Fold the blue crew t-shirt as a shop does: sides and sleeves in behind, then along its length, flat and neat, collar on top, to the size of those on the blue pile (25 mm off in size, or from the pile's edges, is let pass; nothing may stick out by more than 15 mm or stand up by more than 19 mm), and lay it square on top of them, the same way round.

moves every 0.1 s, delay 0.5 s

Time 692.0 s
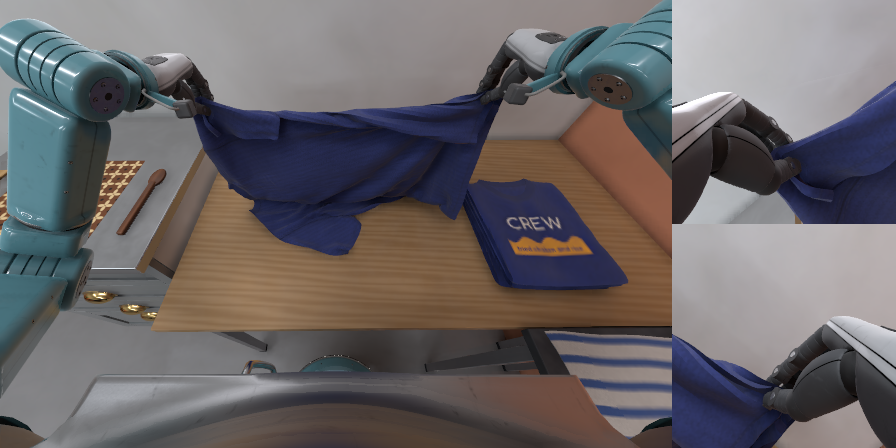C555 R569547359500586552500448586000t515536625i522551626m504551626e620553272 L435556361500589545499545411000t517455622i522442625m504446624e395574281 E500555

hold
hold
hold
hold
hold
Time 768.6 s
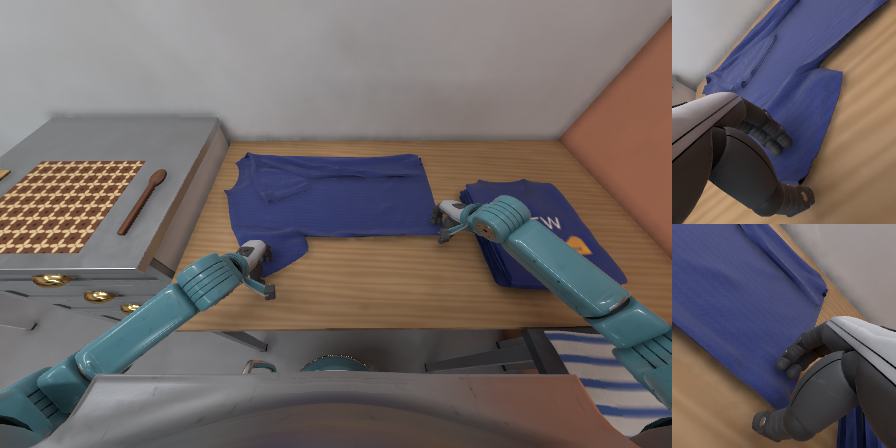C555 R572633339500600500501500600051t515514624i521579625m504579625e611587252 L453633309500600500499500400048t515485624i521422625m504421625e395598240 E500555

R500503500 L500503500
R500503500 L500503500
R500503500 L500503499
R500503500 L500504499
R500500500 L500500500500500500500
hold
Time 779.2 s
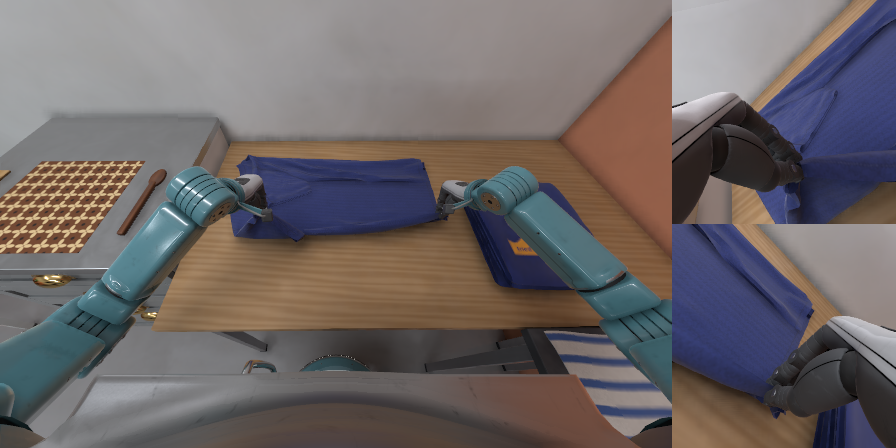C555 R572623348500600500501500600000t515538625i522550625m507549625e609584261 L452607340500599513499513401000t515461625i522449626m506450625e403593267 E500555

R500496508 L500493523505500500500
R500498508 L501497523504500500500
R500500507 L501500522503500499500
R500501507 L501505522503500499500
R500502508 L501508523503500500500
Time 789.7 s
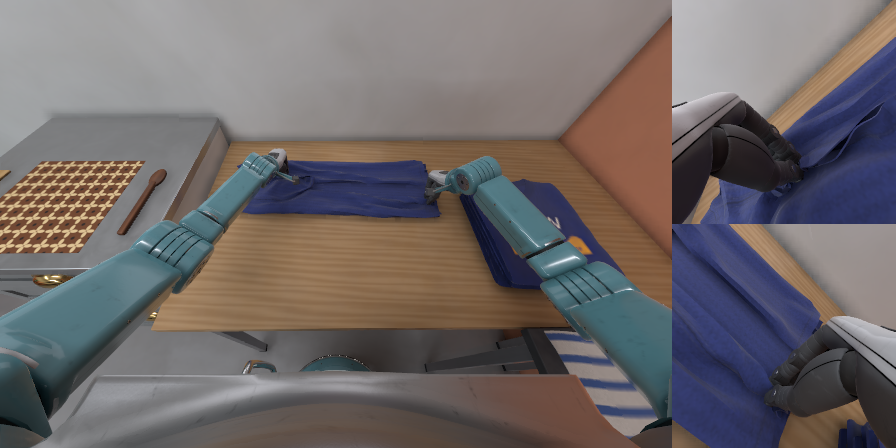C555 R572634367500600500501500600000t515539625i522550626m507549625e597586274 L455633397500595531500531405000t515461625i522449626m506450625e431583291 E500555

R500502485 L500507484496500501500
R500502485500500501500 L499507484495500501500
R500502484 L499507483495500500500
R500502484 L499507483495500500500
R500502484 L499507483495500500500
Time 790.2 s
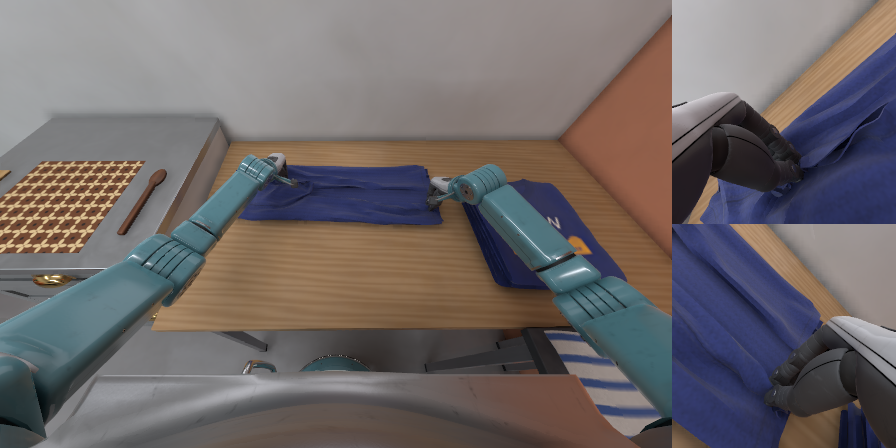C555 R572634360500600500501500600000t515539625i522550626m507549625e600588268 L455633391501597526499526403000t515461625i522448626m506450625e427587287 E500555

R500502484 L500507483495500500500
R500502484 L500507482496500500500
R500502484 L499506482496500501500
R500502484 L499506483495500501500
R500502485 L500506484495500500500
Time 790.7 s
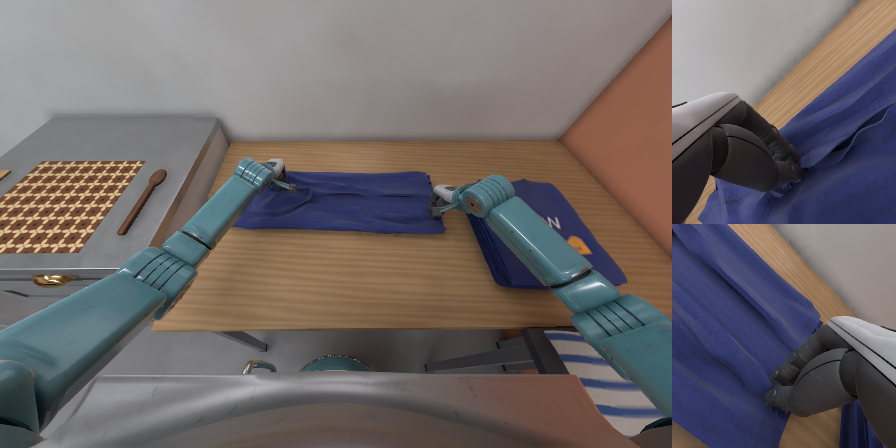C555 R572634352499600500501500600000t515539625i522550626m507549625e604589261 L455633383501598520499520402000t515461625i522449626m506450625e423590283 E500555

R500502486 L500506485496500500500
R500502486 L499505485496500500500
R500502486 L499505485496500500500
R500502487 L500505486496500500500
R500502488 L500504487496500500500
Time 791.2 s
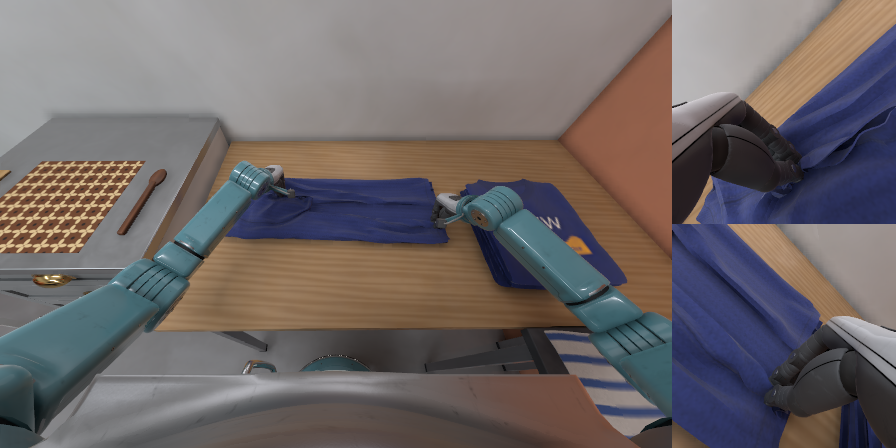C555 R572634344500600500501500600000t515539625i522550626m507549625e608588255 L455633375500599514499514401000t515461625i522449626m506450625e420593279 E500555

R500502489 L500504488
R499502489 L500504489497500501500
R500502490 L500504490497500501500
R500502491 L500503491497500500500
R500502493 L500503492
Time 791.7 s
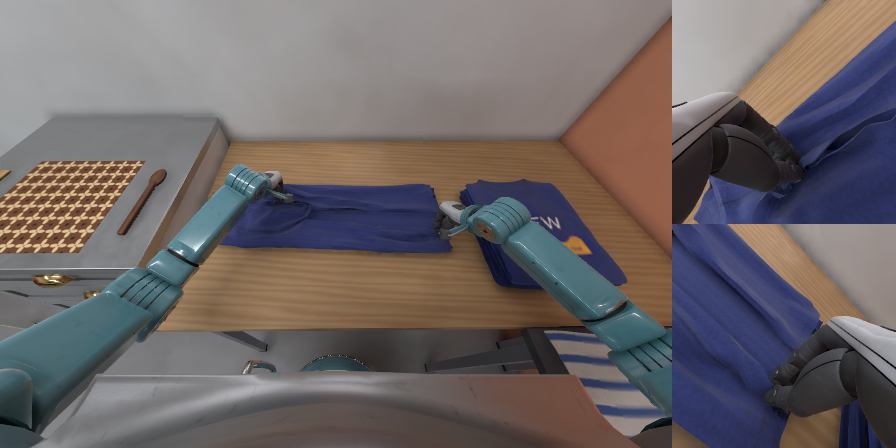C555 R572634337499600500501500600000t515539625i522550626m507549625e611588250 L455633368501600508499508400000t515461625i522449626m506450625e418594276 E500555

R500502495 L500503494
R500502498 L500503497499500500500
hold
hold
hold
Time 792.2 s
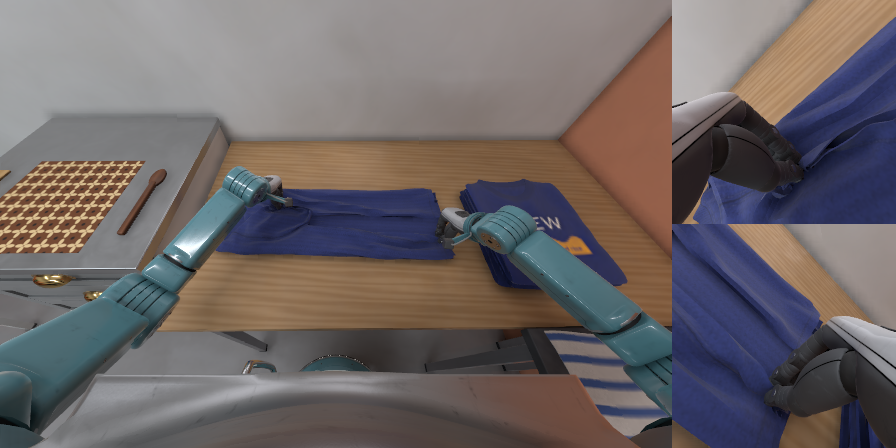C555 R572634332499600500501500600000t515539625i522550626m507549625e613587246 L454633363500600504499504400000t515461625i522449626m506450625e416595274 E500555

R500500500 L500500500
R500497501 L500497501
R500496502 L500495502
R500495503 L500494502
hold
hold
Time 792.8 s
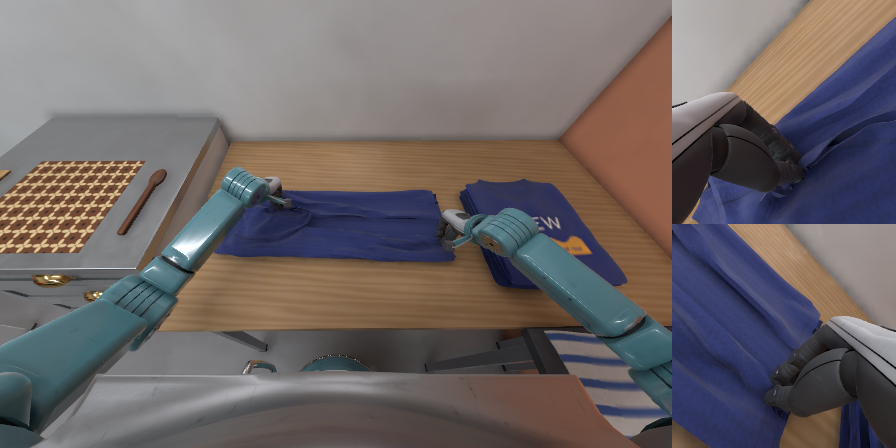C555 R572634332499600500501500600000t515539625i522550626m507549625e613587246 L455633362500600504499504400000t515461625i522449626m506450625e416595274 E500555

hold
hold
R500500501t504535482i497477488m498490494 L500500502t504464482i497524488m499510494
R500500503t502516492i499494496m497503498 L500500503t502484492i499505497m499497498
R500500504t500490499i500516501m498519501 L501500504t500510499i500484501m498483501
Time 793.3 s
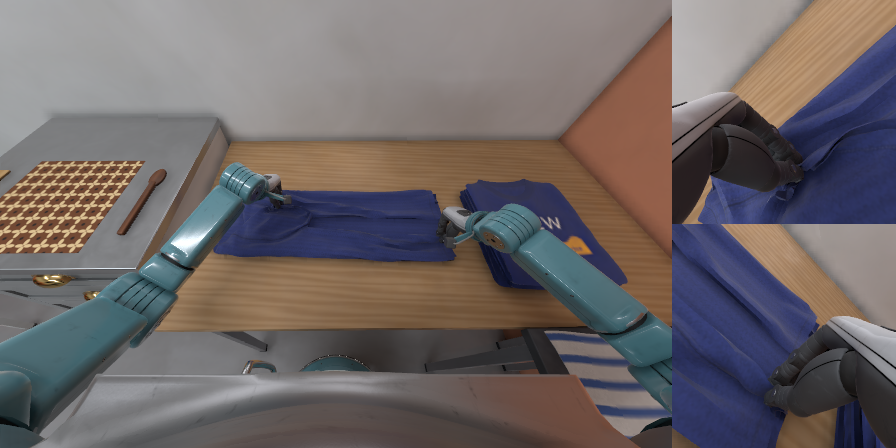C555 R572632332500600500501500600000t515539625i522550626m507549625e613586247 L454631362500600503499503400000t515461625i522449626m506450625e416595275 E500555

R500501503t500478500i499523501m499523501 L500500504t500522500i500476500m499480501
R500501503t501474501i499526500m499519501 L500500503t500527501i499476499m499483500
R500500504t500485500i500515499m499512500 L500500503t500516500i499487498m500487499
R500499504t500495500i500505499m499505500 L500500503t500505500i500496499m500493500
R500500503 L500500503
R500500503t500501500 L500500503
R500500503 L500500504
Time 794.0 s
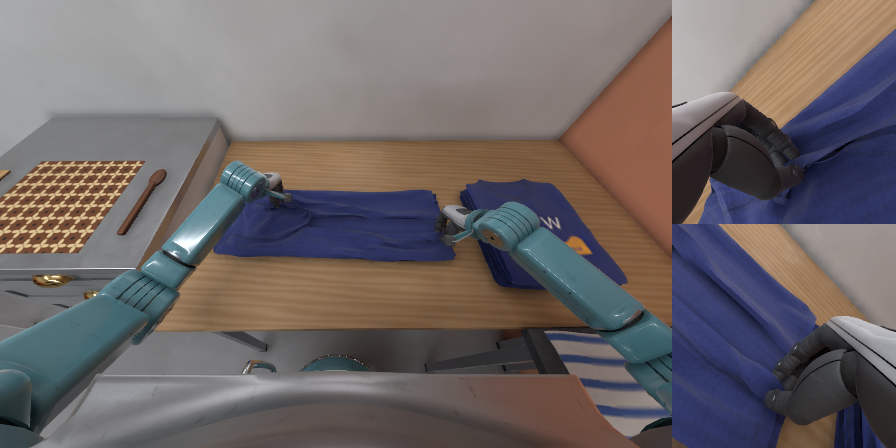C555 R572632334499600500501500600027t515526624i521568627m505569625e612587248 L454631364500600503499503400026t515473625i521431626m504433626e417594276 E500555

R500500503 L500500504
R500500504 L500500503
R500500504 L500500503
R500500503 L500500503
R500500503 L500500503
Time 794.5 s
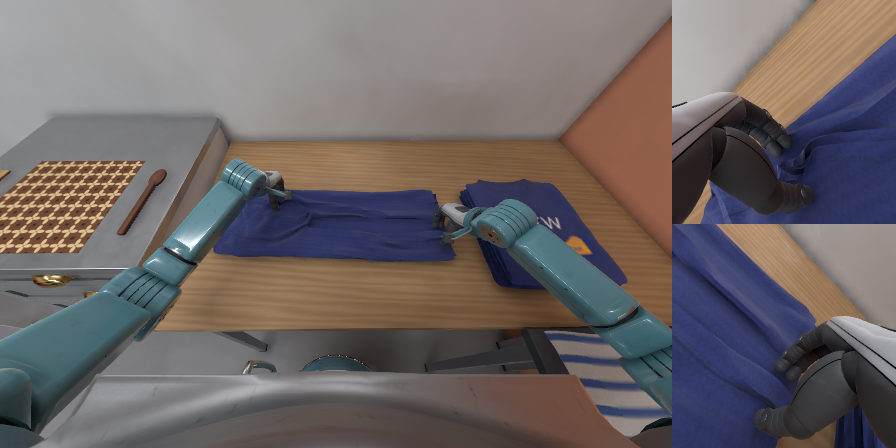C555 R572632335499600500501500600044t515517624i521577625m504576625e612587249 L455631366500600503499503400045t515483625i521423625m504424625e418593277 E500555

R500500504 L500501504
R500500505 L500501505
R500500506 L500500506
R500500507 L500499507
R500500507 L500500507
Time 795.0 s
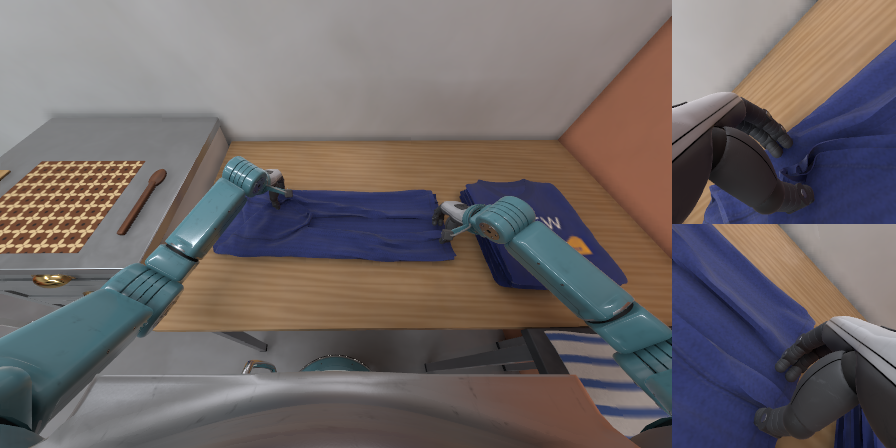C555 R572632337499600500501500600044t516517624i521577625m504576625e611587251 L455631367500600503499503400045t515483625i521423625m504424625e419593278 E500555

R500501507 L500500507
R500501507 L500500507
R500500507 L500500507
R500500507 L500500507
R500500507 L500500507
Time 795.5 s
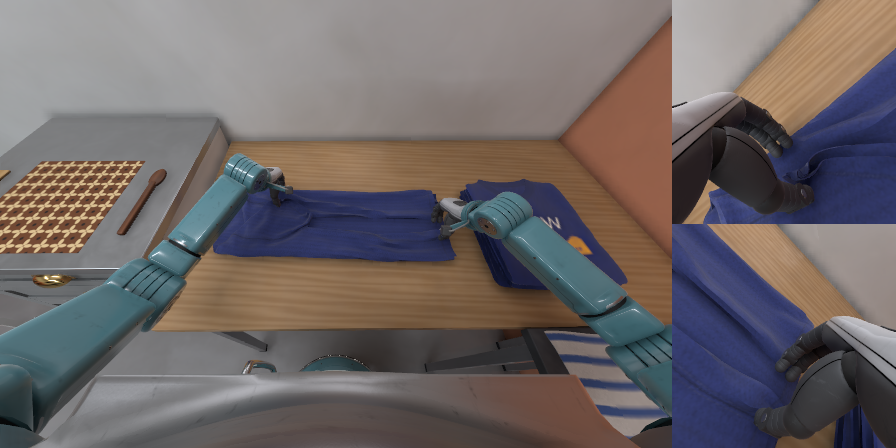C555 R572632340500600500501500600044t516517624i521577625m504576625e609588253 L455631371500600503499503400045t515483625i521423625m504424625e420591281 E500555

R500500507 L501500507
R500500507 L500500507
R500500507 L500500507
R500500507 L500500507
R501499507 L500499507
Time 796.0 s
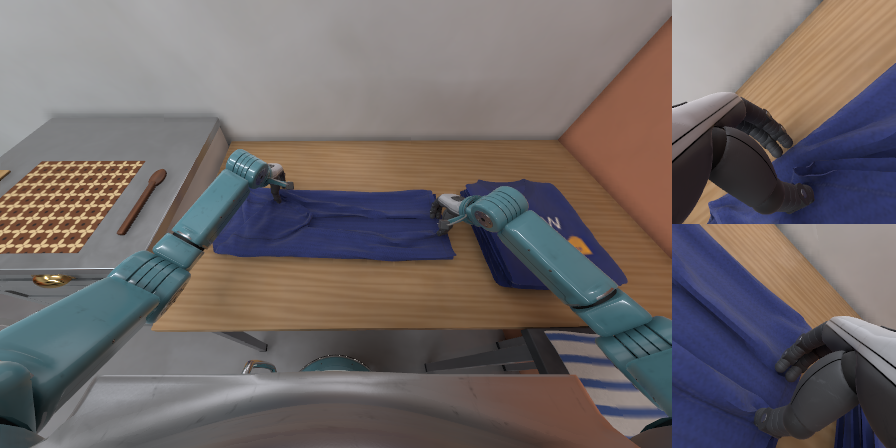C555 R572632344499600500501500600044t516517624i521577625m504576625e608588256 L455631374500600503499503400045t515483625i521423625m504424625e422589283 E500555

R501495505 L500495506
R500490504 L500490504
R500484502 L500483502
R500478501 L500478501
R500474500 L500475500
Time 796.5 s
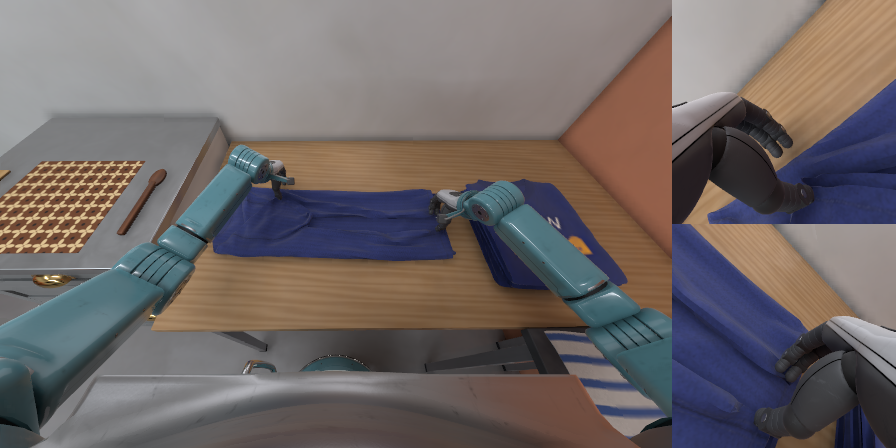C555 R572632348499600500501500600044t516517624i521577625m504576625e606588259 L455631378500600503499503400045t515483625i521423625m504424625e424587286 E500555

R500474500 L500474500
R500483500 L500483500
L500494500
hold
hold
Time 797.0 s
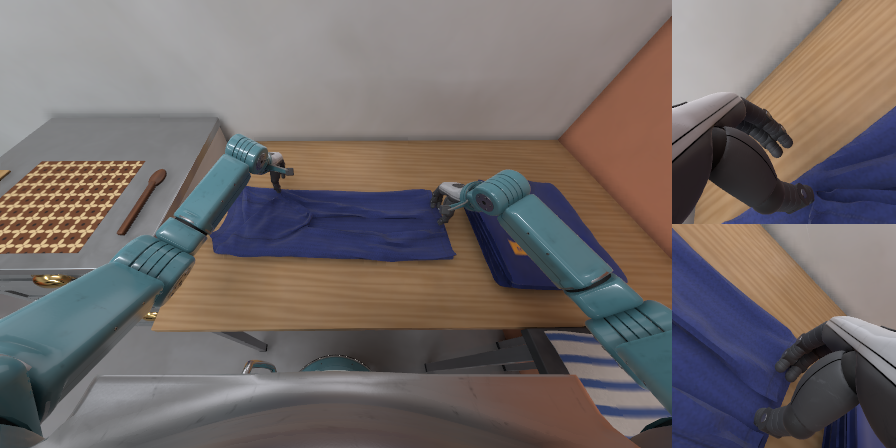C555 R572624349499600500501500600044t516517624i521577625m504576625e607586261 L455623379500600504499504400045t515483625i521423625m504424625e424585288 E500555

R492498497500498500500t500502500i500499500m500499500 L499499500500502500500t500492500i500505501m500506500
R484496495500497500500t500507499i500495499m500497499 L498499500500503500500t500486500i500511501m500512500
R480496493500496500500t500502500i500498500m500499500 L497498499500504500500i500512500m500512500
R479496493500496500500t500507499i500495499m500497499 L497498499500505500500t500494500i500507500m500506500
R478495493500496500500t499498501i500501501m500500501 L497498499500505500500t500497499i500504499m500501499
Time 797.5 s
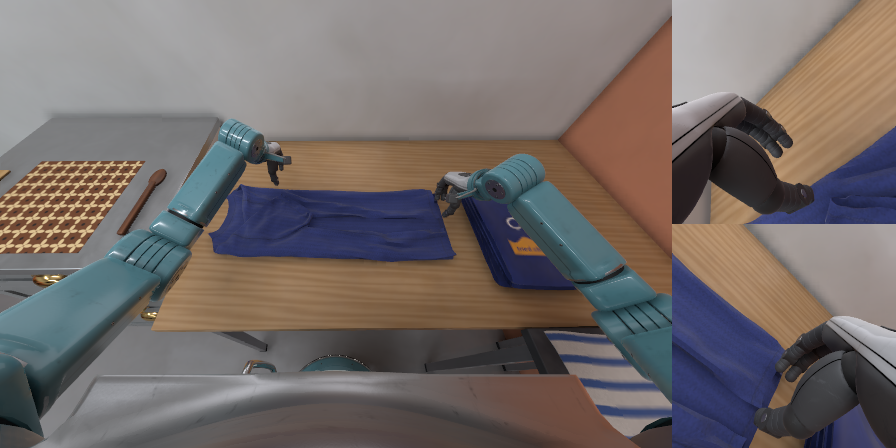C555 R572618349500600500501500600044t516517624i521577625m504576625e608584262 L455617379500600503499503400045t515483625i521423625m504424625e423584289 E500555

R476494493500496500500 L497498500499505500500t501490497i500508498m500503499
R473494492500495500500 L496497500499506500500t500497499i500504499m500502499
R472493491500495500500t500498500 L496497499500507500500t500493498i500505499m500504499
R471493491500494500500 L496497499500507500500t501489497i499507498m500504499
R470493490499494500500 L496497499500507500500t501491497i499506498
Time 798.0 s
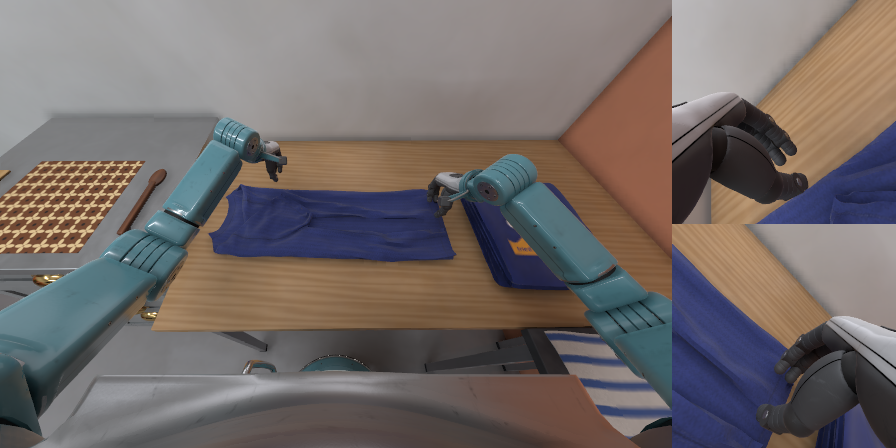C555 R564616346500600500495500600035t516523624i521572625m504573625e605586264 L454616379500600503492503400020t515470625i521435626m504436626e421583289 E500555

R468493490499494500500 L496496500500507500500t499508502i500495501m500498501
R467492490500494500500 L495497499500507501500i501493502
R466492489500494500500e485501512 L495497499500508501500t499510503
R465492489500493500500 L496496499500509500500
R463492489500493500500 L495496499499508500500
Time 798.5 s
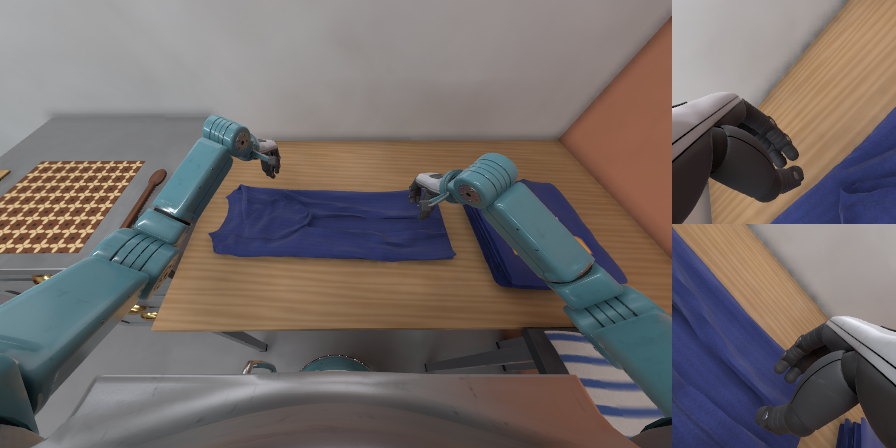C555 R549613342500600500485500599040t515519625i521575626m504574626e600588268 L452615379501600503481503402001t516458621i521445623m504440624e418582289 E500555

R462492490500493500500 L495497499499508500500
R461493491500492500500 L495496499500509500500
R461495492500492500500 L495496499500509500500
R460496492500491500500 L495496499500509500500
R459497494500490500500 L495496499499509500500
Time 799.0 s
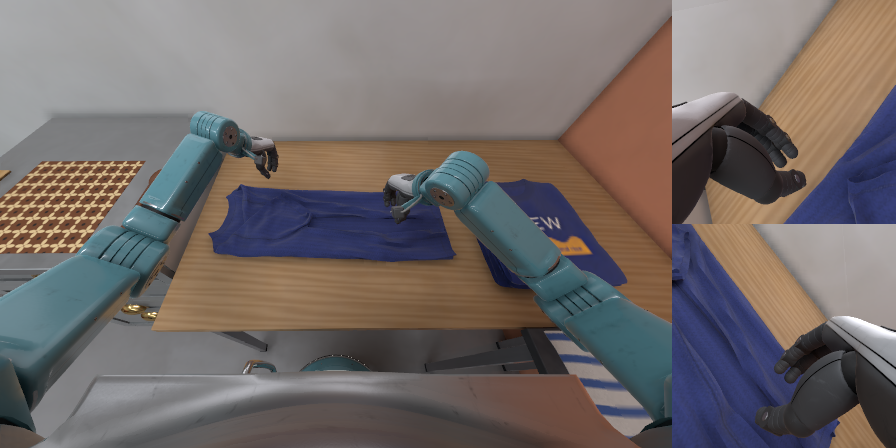C555 R531609336500600500474500597040t515519624i521575626m504574626e591590274 L449613378500600503467503406015t515469624i521438625m504438625e415580289 E500555

R459498495500490500500 L494496499499509500500
R459499496500490501500 L495496499500509500500
R459499496500489501500 L495496499500509500500
R459499496500489500500 L495496499499509500500
R459499496500490500500 L495496499499509500500
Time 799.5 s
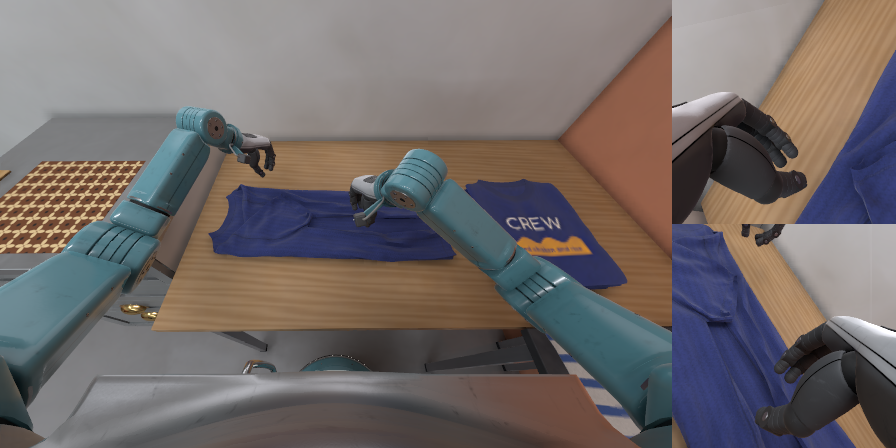C555 R510606332501600500460500591040t515519624i521575626m504574626e577590281 L447611378500600502452502412016t515469624i521438625m504438625e412577290 E500555

R460500496500491500500 L495496499500508500500
R461500496500491501500 L495497499500508500500
R462499496500490501500e476490508 L495497499500508500500
R463499497500491501500e480483512 L495496499500508500500
R464499497500491500500e483478515 L495496499500508501500
